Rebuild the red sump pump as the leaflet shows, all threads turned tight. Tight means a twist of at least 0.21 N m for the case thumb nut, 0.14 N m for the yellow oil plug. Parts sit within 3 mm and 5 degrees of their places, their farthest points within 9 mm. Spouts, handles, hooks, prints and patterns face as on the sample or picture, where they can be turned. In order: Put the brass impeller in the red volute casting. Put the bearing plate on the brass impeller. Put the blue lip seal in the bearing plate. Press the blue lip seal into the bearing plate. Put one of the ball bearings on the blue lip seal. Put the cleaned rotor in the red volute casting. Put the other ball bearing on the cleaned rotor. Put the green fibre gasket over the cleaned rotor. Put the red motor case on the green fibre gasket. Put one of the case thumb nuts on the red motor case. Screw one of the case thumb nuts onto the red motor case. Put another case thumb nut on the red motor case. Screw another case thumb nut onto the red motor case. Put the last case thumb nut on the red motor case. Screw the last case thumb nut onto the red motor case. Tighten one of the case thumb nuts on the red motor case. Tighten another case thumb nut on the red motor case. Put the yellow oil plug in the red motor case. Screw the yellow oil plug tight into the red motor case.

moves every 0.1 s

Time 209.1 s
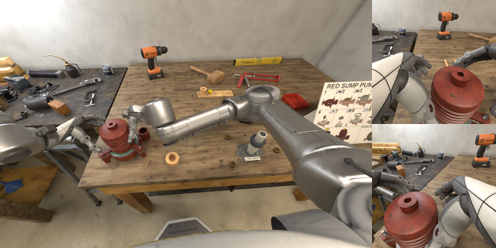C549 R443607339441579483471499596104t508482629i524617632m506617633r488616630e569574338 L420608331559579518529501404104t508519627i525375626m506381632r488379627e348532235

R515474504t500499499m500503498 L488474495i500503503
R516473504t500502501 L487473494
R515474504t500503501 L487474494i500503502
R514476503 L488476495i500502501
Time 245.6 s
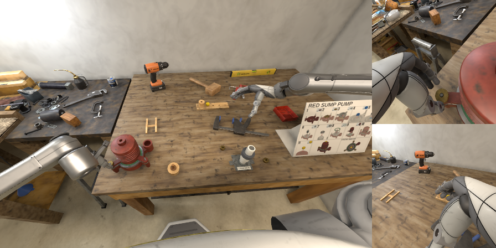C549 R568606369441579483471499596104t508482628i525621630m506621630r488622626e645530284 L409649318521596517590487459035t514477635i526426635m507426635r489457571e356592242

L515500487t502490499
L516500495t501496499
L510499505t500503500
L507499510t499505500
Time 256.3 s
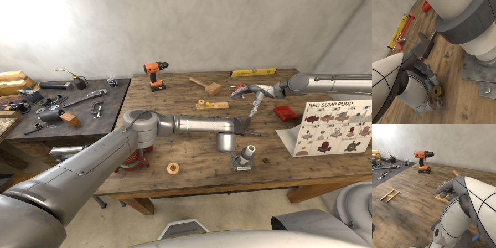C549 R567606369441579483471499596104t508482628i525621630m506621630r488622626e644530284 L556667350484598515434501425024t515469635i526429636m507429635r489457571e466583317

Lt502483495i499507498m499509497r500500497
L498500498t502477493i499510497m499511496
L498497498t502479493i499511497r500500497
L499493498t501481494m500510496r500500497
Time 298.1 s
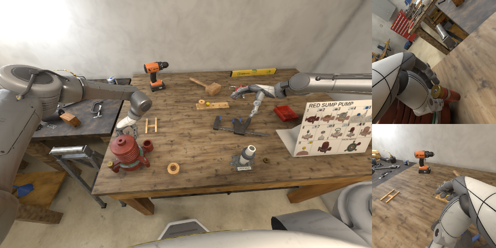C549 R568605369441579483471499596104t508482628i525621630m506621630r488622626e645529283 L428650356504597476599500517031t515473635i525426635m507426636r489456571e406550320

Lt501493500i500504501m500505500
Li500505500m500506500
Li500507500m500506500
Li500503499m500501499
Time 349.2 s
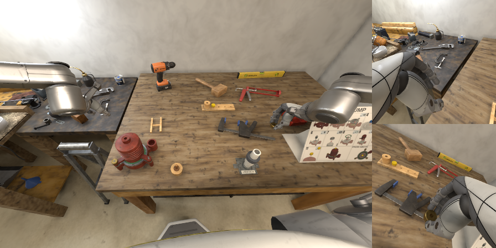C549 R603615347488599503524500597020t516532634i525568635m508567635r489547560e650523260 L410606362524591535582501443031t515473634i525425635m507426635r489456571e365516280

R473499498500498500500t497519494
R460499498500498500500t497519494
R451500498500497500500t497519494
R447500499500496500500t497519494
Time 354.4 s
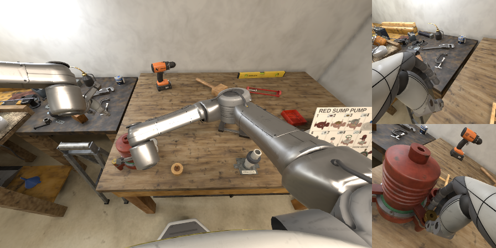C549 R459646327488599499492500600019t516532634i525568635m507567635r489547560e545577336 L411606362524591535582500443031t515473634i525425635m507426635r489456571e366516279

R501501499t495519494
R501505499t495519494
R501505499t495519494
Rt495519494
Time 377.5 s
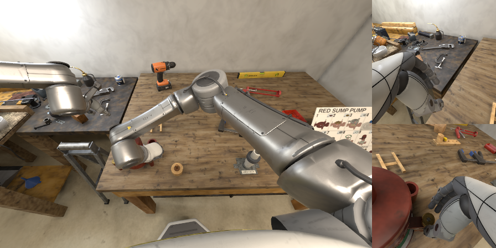C549 R460649328475596510576513563035t514522635i525574635m507574635r489543571e523561334 L411606362524591535582501443031t515473634i525425635m507426635r489456571e366516280

R495500511t501507499
R497499511t501508499
R492499500t502509498
R486499487t502510498
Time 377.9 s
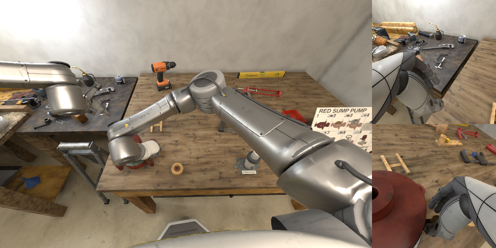C549 R457649330475596510577513563029t515528634i525574635m507574635r489543571e522561333 L411606362524591535582500442031t515473634i525425635m507426635r489456571e366516279

R492499483t501505499
R502499486t500499501
R507499487t499496501
R509499488m499493498e504505501
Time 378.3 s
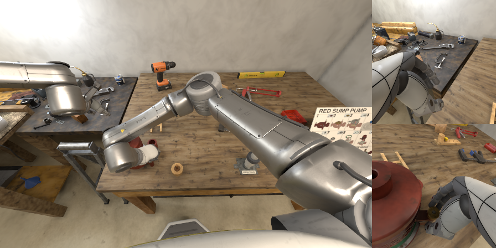C549 R457649325475596511577513563033t515529634i526577636m507578636r489543571e519561331 L411606361524591535582500443031t515473634i525425635m507426635r489456571e366516279

R509499487i500498500m500493498
R509499488i499495499m500494498
R509500495i499493499m500499500
R508501502i499492499m500501501
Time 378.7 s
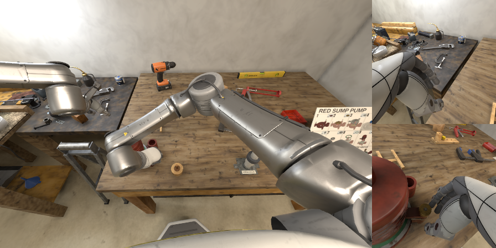C549 R460649322475596511577513563030t515527634i526576635m507572634r489543571e521562332 L411606362524591535582501442031t515473634i525425635m507426635r489456571e366516279

R501500509m500502501
R494500512i500499500
R495499508i500501500m500501500
hold
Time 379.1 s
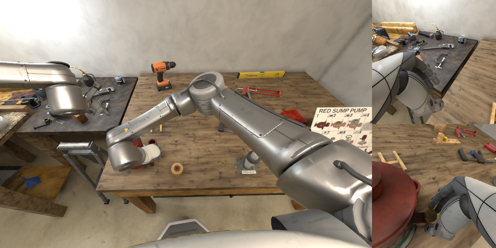C549 R459650326475596511577513563030t515527634i525573635m507574635r489543571e522562332 L411606362524591535582500443031t515473634i525425635m507426635r489456571e366516279

hold
R501499499i500501500
R501499499501497500500
R501499499505481498500
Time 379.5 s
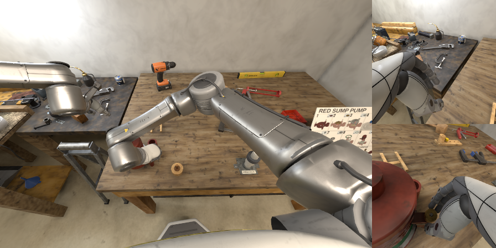C549 R459650326475596511575513564030t515527634i525574635m507574635r489543571e521562333 L411606362524591535582501443031t515473634i525425635m507426635r489456571e366516279

R502499499509465496500
R502499499511458495500
R502498499512456495500
R502498499512456496500
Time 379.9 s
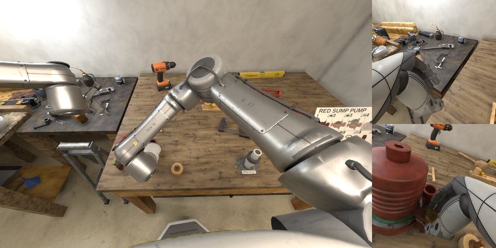C549 R459650326475596511526496596031t515527634i525574635m507574635r489543571e520551333 L411606362524591535582500442031t515473634i525425635m507426635r489456571e366516279

R502499499512457496500
R502499500512457495500
R501499500510460495500
R502499499506475497500
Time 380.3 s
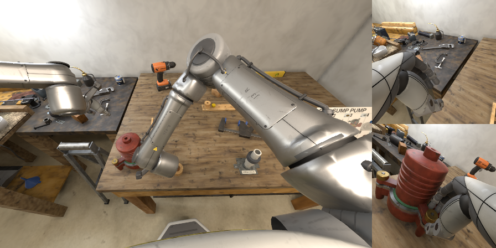C549 R459650326476596511457479588031t515527634i525574635m507574635r489543571e520539333 L411606362524591535582500442031t515473634i525425635m507426635r489456571e366516279

hold
hold
hold
R501499499500500501500
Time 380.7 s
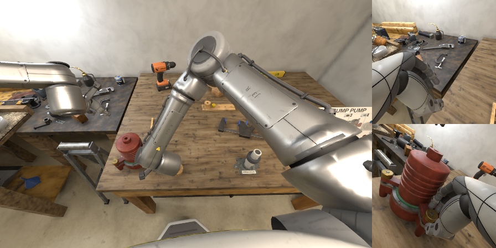C549 R459650326475596511455478587031t515527634i525574635m507574635r489543571e521538333 L411606362524591535582500443031t515473634i525425635m507426635r489456571e366516279

R501499499t500501500i500499500m500498500
Rt501505500i500496500m500495500
Rm500495500
Ri500496500m500496500
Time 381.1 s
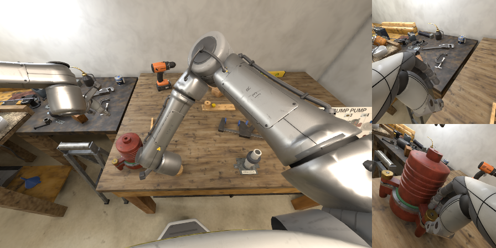C549 R459650326475596511455478587024t515531634i526571636m507570636r489543571e521538334 L411606362524591535582500443031t515473634i525425635m507426635r489456571e366516279

Rt500501500i500499500m500499500
Rt500506498i500497499m500497498r500500498
Rt501512496i499495498m500495497r500500497
Rt501512496i499494498m500494497r500500497
R501499499499504500500t501512497i499493498m500493498r500500497
R501499499495521502500t500511497r500500497
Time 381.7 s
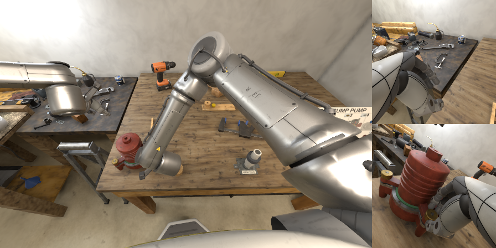C549 R459650326475596511457479588021t516533633i526571635m507570635r489543568e521539334 L411606362524591535582500443031t515473634i525425635m507426635r489456571e366516279

R501499499490540505500t500511497r500500497
R501499499487548506500t500511497r500500497
R501499499487550505500t500511497r500501497
R501499499487550505500t500512497r500501497
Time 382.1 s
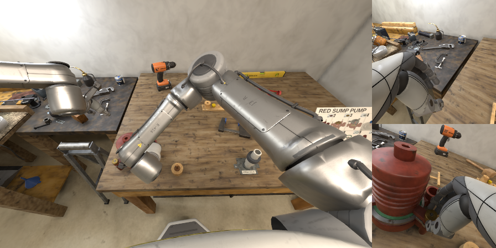C549 R459650326475596511523495597020t516532633i526570635m507568635r489544564e521551334 L411606362524591535582500443031t515473634i525425635m507426635r489456571e366516279

R501500499487550505500t501512497i499495499r500501497
R502500499487549506500t501512497
R502499498487549506500t501513496m500496498r500501498
R501499499487549506500t501514496
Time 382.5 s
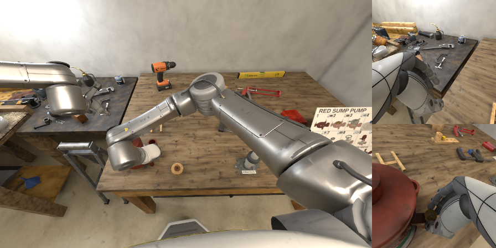C549 R459650326475596511583515553020t515532634i526570635m507567634r489545561e522564332 L411606362524591535582500443031t515473634i525425635m507426635r489456571e366516279

R501499500488545505500t501515496i499494499m500496499r500502499
R501499501493528503500t501514496m500497500
R502500501498509502500t501514496
Rt501515496
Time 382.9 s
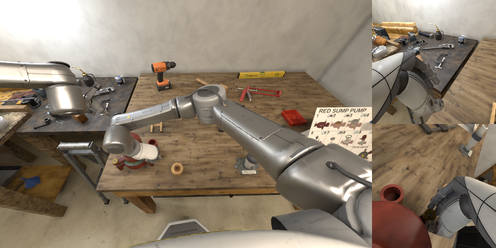C549 R459649326475596511597524510019t516532634i526569635m507566634r489547560e524571332 L411606362524591535582500443031t515473634i525425635m507426635r489456571e366516280

Rt501515496
Rt501511498i499496499m500498500
Rt500504499i500498500m500499500
Rt500499500i500501500m500501500
hold
Ri500501500m500502500
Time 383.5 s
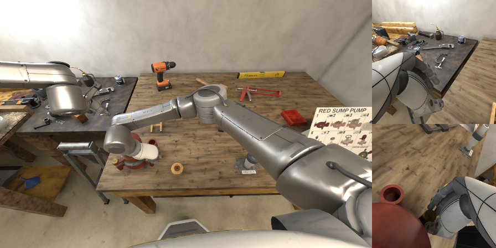C549 R459649326475596511597524510023t515529634i526570635m507567635r489547560e524571332 L411606362524591535582501443031t515473634i525425635m507426635r489456571e366516280

Rt500500499i500502500m500502500
R501499499500500500500t500498499i500504500m500504500
R501499499i500503500
hold
Rm500503500r500499503
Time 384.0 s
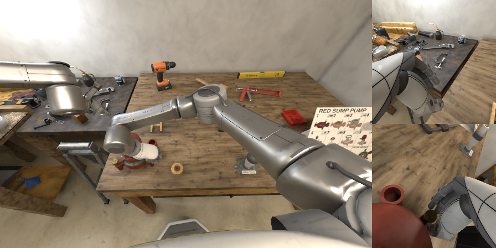C549 R459650326475596511597524510029t515527633i526573635m507571635r489547560e524571331 L411606362524591535582500442031t515473634i525425635m507426635r489456571e366516279

R501499499501496500500t500500501r500498506
R501499499506478498500m500503501r500497507
R501500499511460496500r500498507
R501499499513452495500r500499505
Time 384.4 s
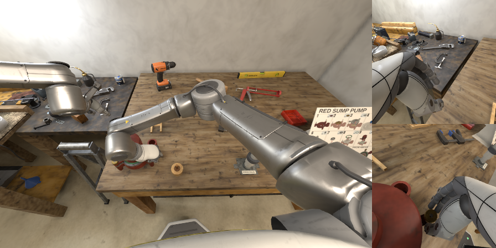C549 R459650326475596511592521533030t515527634i526573635m507574635r489544567e522566332 L411606362524591535582500443031t515473634i525425635m507426635r489456571e366516279

R502498499513451494500
R502498499514450494500r500500502e497472503
R502499499513451495500
R502499500513451495500
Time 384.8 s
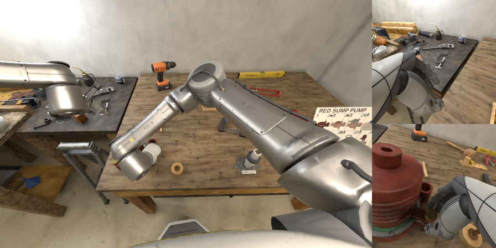C549 R459650326475596511535499594030t515527634i526573635m507574636r489544571e521553334 L411606362524591535582500442031t515473634i525425635m507426635r489456571e366515279

R502498500513451495500
R501499499513451495500
R501499499512455495500
R502498499507473497500
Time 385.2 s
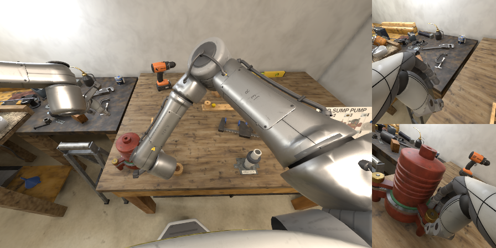C549 R459650326475596511462480590030t515527634i526573635m507574636r489544571e521540334 L411606362524591535582500442031t515473634i525425635m507426635r489456571e366515279

R502499499502491499500
hold
hold
hold
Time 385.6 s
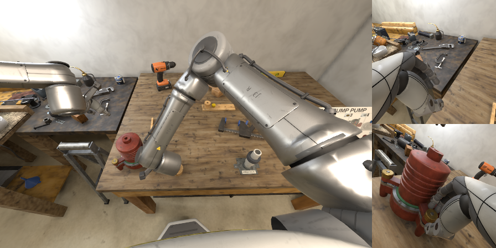C549 R459650326475596511454479586030t515527634i526574635m507574636r489544571e522538334 L411606362524591535582500443031t515473634i525425635m507426635r489456571e366515279

hold
Rt501504500i499497500m500496500
R501499499t501506500i499495500m500494500
hold
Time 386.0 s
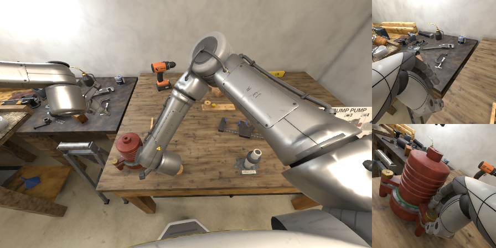C549 R459650326475596511455479587025t515530634i526572636m507571636r489544571e522538334 L411606362524591535582500443031t515473634i525425635m507426635r489456571e366515279

Rt500503499i500499499m500499499
Rt500506498i500497499m500498498r500500497
Rt501510496i499495498m499497497
R501499499497511502500t500510497m499496498r500500497
R501499499492532504500t500510497i499493498m500494498r500500497
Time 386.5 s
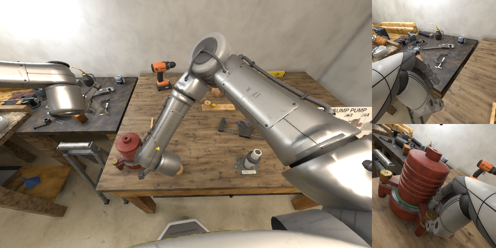C549 R459650326475596511461480590021t516533633i526571635m506570634r489544568e522540334 L411606362524591535582500442031t515473634i525425635m507426635r489456571e366515279

R501499499489546505500t500510498r500500497
R500499499487549505500t500511497i499493498r500500497
R500499499487550505500t500512497m500497499r500500497
R500499499487550506500t501513497r500501497
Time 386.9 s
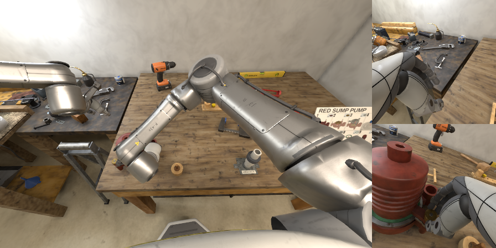C549 R459650326475596511532498595020t516532634i526570635m507568634r489544565e521553334 L411606362524591535582501443031t515473634i525425635m507426635r489456571e366515279

R500499499487550506500t501513497r500501497
R501499499487550505500t500512497
R501500500487550505500t500513497r500501498
R500500500487550506500t500513496m500498500
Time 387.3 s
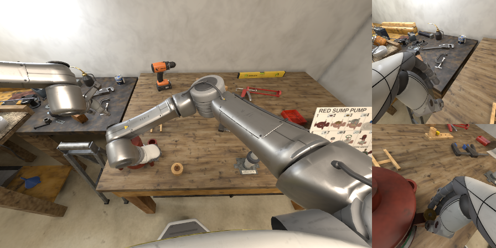C549 R459650326476596511587517545020t516532634i526570635m507567634r489545562e522566332 L411606362524591535582501443031t515473634i525425635m507426635r489456571e366515279

R501499501490539505500t501514496i499494499m500499500r500501499
R502499501495519503500t501514496r499501499
R502500501499505501500t501514496
Rt501515496
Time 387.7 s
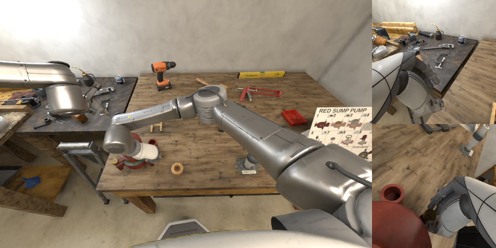C549 R459649326475596510597524510021t515531634i526570635m507567634r489546560e524572331 L411606362524591535582500443031t515473634i525425635m507426635r489456571e366515279

Rt501515496
Rt500507498i499497499m500499500
Rt500499500i500499500m500499500
Ri500501500m500501500
hold
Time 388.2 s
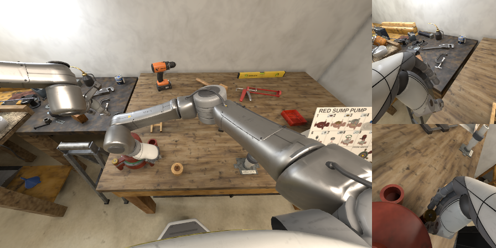C549 R459649326475596510597524510023t515529635i526570635m507567634r488546560e524572332 L411606362524591535582500443031t515473634i525425635m507426635r489456571e366516279

Rt500501500i500502500m500502500
Rt500500499i500502500m500502500
Rt500498499i500503500m500504500
Ri500501500m500503500
hold
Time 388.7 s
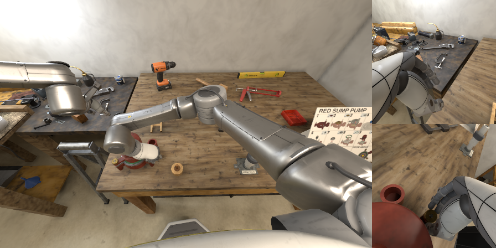C549 R459650326475596511597524510028t515527634i526573635m507571634r488546560e524572331 L411606362524591535582500442031t515473634i525425635m507426635r489456571e366515279

Rm500501500r500499503
R501499499503489499500i500501501m500502501r501499506
R501499499509468497500r500499507
R501499499512454495500m500502501r500499506
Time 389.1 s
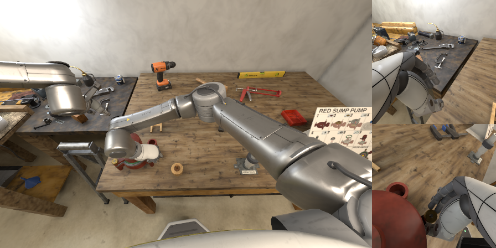C549 R459650326475596511592521533030t515527634i526574636m507573635r489545565e523568332 L411606362524591535582500443031t515473634i525425635m507426635r489456571e366515279

R502498498513451494500t500500501r500499505
R502498499513451495500r501499504
R502499500513451495500
R502499500513451495500t500501500
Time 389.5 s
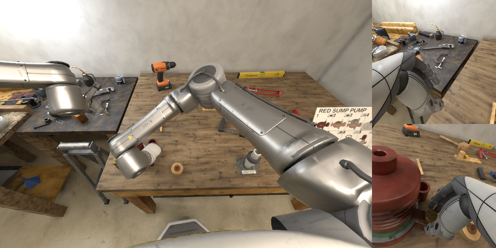C549 R459650326475596511544501590031t515527635i526574636m507574635r490544571e521554333 L411606362524591535582500442031t515473634i525425635m507426635r489456571e366515279

R501499499513451495500
R501499499513451495500
R501498499513451495500
R502498499510463496500
